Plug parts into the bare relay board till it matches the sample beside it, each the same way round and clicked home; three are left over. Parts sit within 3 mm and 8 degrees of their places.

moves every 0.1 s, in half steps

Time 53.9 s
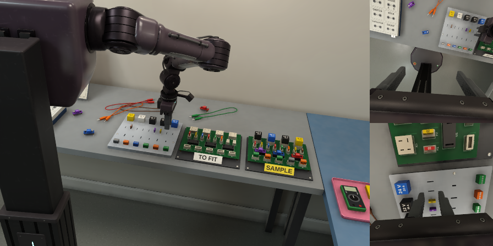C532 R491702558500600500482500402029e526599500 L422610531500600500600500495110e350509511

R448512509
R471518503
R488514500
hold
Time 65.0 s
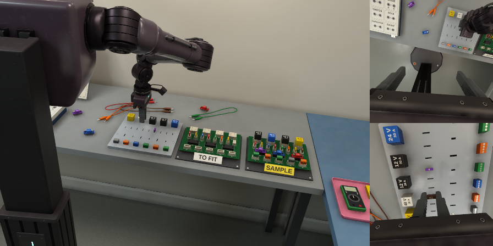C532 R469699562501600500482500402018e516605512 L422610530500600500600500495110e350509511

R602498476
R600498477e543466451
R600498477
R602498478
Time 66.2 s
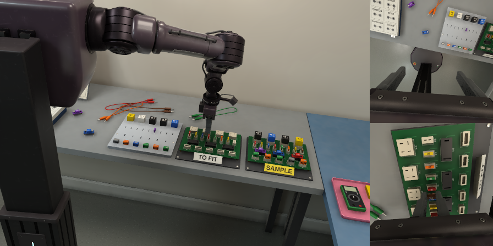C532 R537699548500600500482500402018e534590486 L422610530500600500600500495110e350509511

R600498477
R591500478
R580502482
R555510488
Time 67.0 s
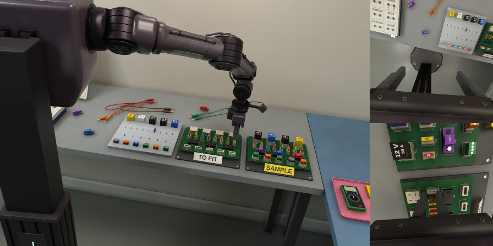C532 R562702544500600501482501402018e533592488 L422610531500600500600500495110e350509511

R497498495
hold
R496500497
R497504495
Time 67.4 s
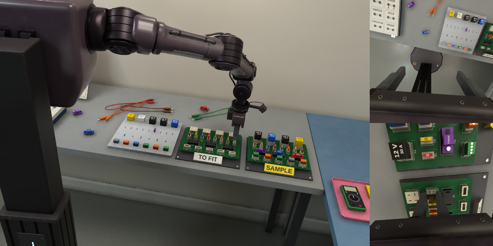C532 R562703544500600500482501402018e533592487 L422610530500600500600500495110e350509511

R497508495
R496508497
R498506498
R498504498
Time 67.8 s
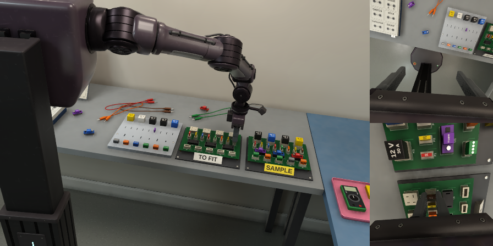C532 R562705543500600500482500402018e532593488 L422610530500600500600500495110e350509511

R496508497
R496514497
R496520497
R496528497e490514523
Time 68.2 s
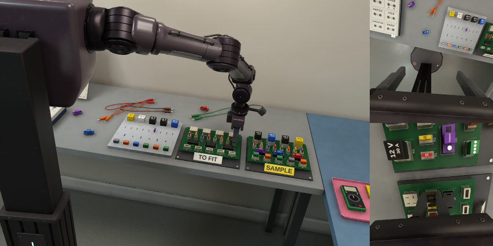C532 R562706543501600501482501402018e532594489 L421610530500600500600500495110e350509511

R496528497
hold
R497514495
R497504495
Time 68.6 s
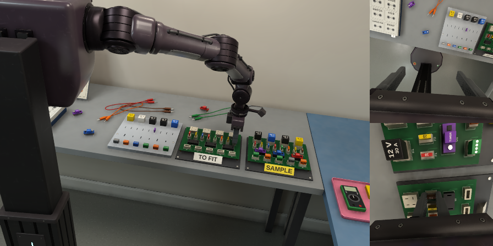C532 R562707543501600501482501402018e531594490 L421610530500600500600500495110e351509511

R497498495
hold
R497496495
hold
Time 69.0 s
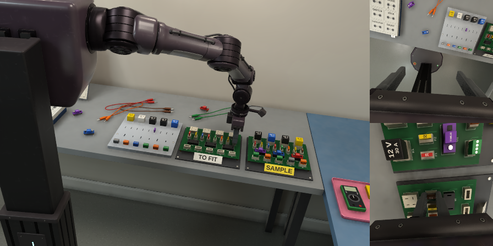C532 R562707543500600501482501402018e532593489 L422610531500600500600500495110e350509511

hold
R497496495500500500511
hold
hold
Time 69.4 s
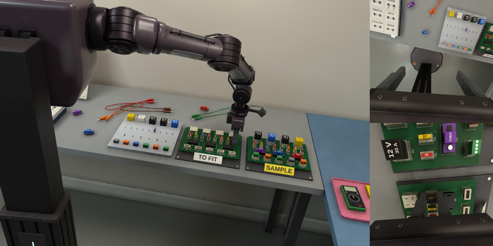C532 R562707543500600500482500402029e532593489 L422610531500600500600500495110e350509511

hold
hold
hold
R496490499
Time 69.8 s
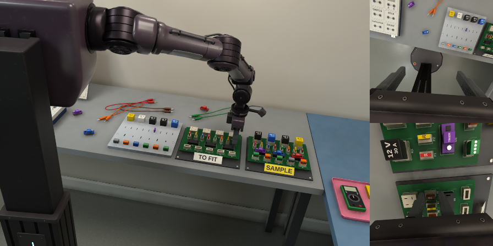C532 R562706543500600500482500402029e532593489 L422610530500600500600500495110e350509511

R492476499
R471470493500500500495
R438476485
R411488478
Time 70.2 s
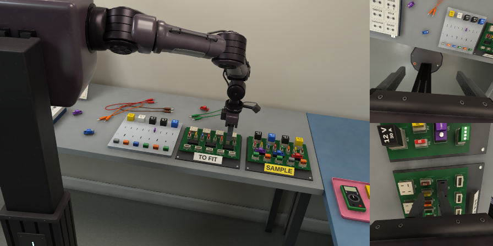C532 R553702541500600500482500402029e534589484 L422610530500600500600500495110e350509511

R396494477
R392498477
R391500474
R390500476
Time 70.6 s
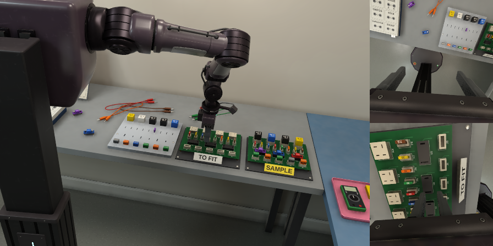C532 R530702536500600500482500402024e536585478 L422610530500600500600500495110e350509511

R392500477
R390500476
R391500474
R395500475
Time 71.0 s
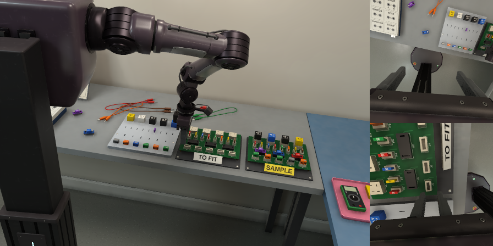C532 R507702530500600501482501402024e536586478 L422610530500600500600500495110e350509511

R403500476
R424506482
R451516489e491520525
R475516493
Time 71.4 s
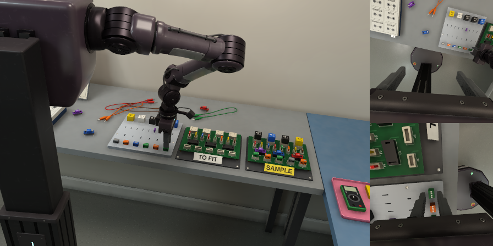C532 R493704527500600500482500402024e534591482 L422610530500600500600500495110e350509511

R490506498500500500500
hold
hold
hold
R500510500
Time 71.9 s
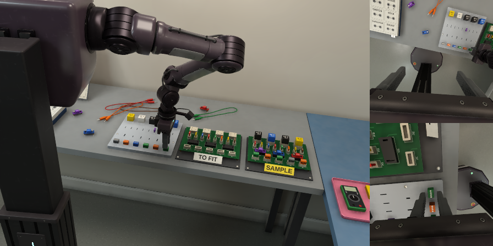C532 R492705527500600500482500402024e534591483 L422610530500600500600500495110e350509511

R500522500
R498522498
R498516498
R498508498
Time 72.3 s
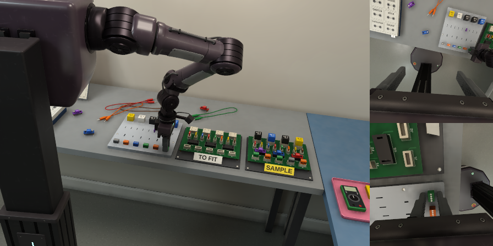C532 R492709527500600500482500402024e533594484 L422610531500600500600500495110e350509511

hold
hold
R498498500500500500476
hold
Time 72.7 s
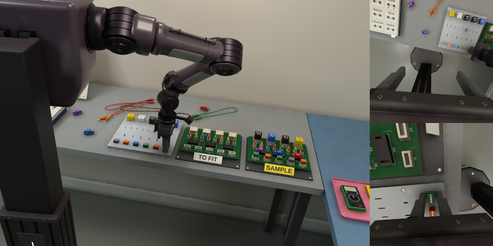C532 R492710527500600500482500402024e533594484 L422610530500600500600500495110e350509511

hold
hold
hold
hold
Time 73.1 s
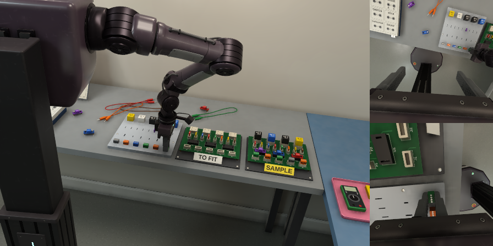C532 R492710527500600500482500402013e533594484 L422610530500600500600500495110e350509511

R498496498
R498482498
R504466501
R531458506
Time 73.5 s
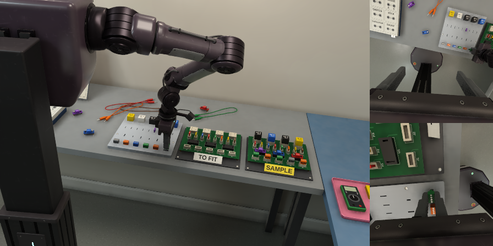C532 R494705528500600500482500402013e534592483 L422610530500600500600500495110e350509511

R559460511
R579472514
R583486515
R561500511
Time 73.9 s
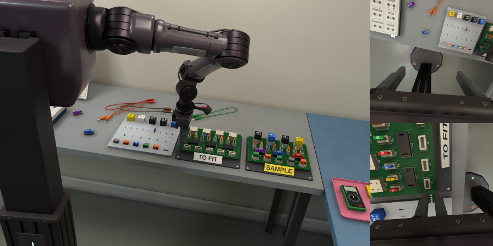C532 R510700531500600500482500402013e536586478 L422610530500600500600500495110e350509511

R533508508
R512508502
hold
R498498498
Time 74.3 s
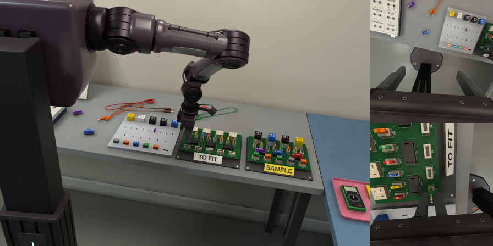C532 R513702532500600500482500402013e536586478 L422610531500600500600500495110e350509511

hold
hold
hold
R498504498
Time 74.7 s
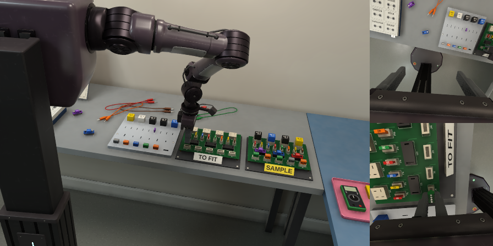C532 R513702532500600500482500402013e536586478 L422610530500600500600500495110e350509511

R498510498
R498512498
R498512498
R498514498
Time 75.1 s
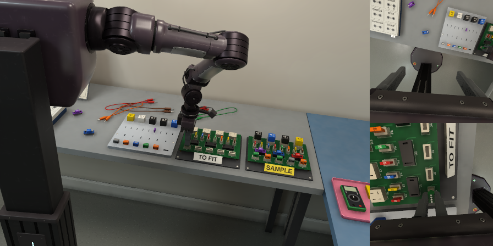C532 R514705532500600500482500402013e535587479 L422610530500600500600500495110e350509511

R498518498
R498524498
R498526498
R498524498
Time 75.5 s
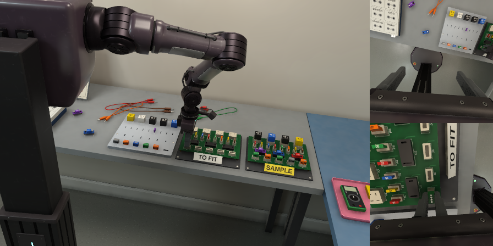C532 R513706532500600500482500402013e535588480 L421610530500600500600500495110e350509511

R498522498
R498510498
R498500498
R498496498
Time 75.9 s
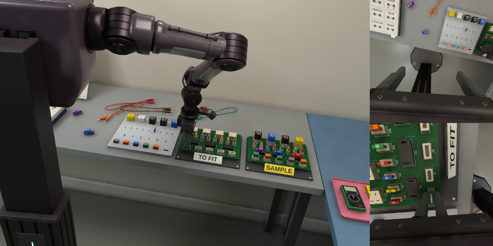C532 R513706532500600500482500402013e535588479 L422610531500600500600500495110e351509511

hold
hold
hold
R498496498500500500511
hold
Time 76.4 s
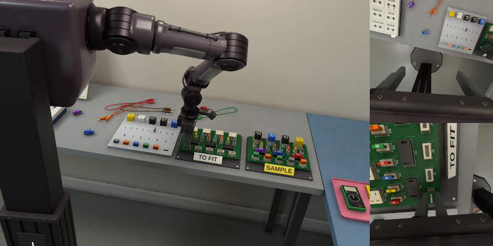C532 R513706532500600500482500402013e535588479 L422610530500600500600500495110e350509511

hold
hold
hold
hold
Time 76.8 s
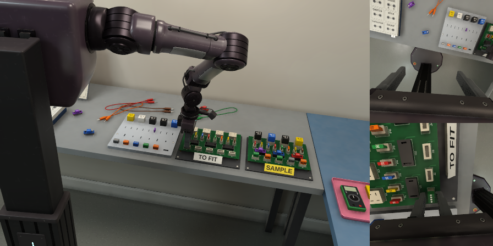C532 R514706532500600500482500402024e535588479 L422610530500600500600500495110e350509511

R498496500
R498484500
R490472498
R462472495
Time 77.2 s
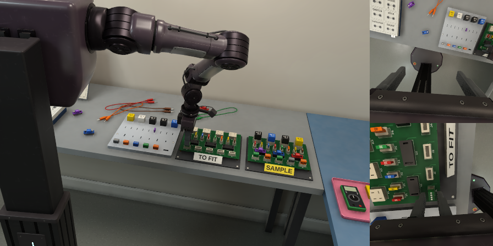C532 R513703532500600500482500402024e535587478 L422610531500600500600500495110e350509511

R430480492
R408490492
R400498490
R404504491e487532538
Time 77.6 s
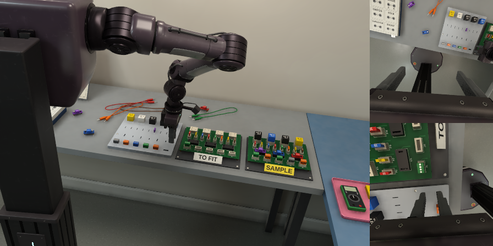C532 R495701530500600500482500402024e534590482 L422610530500600500600500495110e350509511

R416508491e487528540
R444516494e486526532
R470522495e491522517
R489514496
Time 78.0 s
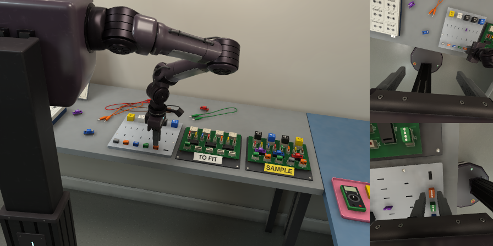C532 R483704529500600500482500402024e532596488 L422610531500600500600500495110e350509511

hold
hold
hold
R496512499
